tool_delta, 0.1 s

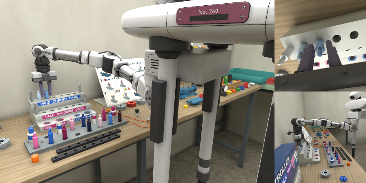R -483 307 1015, 0 100 0, 77 0 64, 26. Base. Camera 1292, 0 28 96, 100 0 0

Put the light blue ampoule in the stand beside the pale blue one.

R500500498500500500506 B500500500
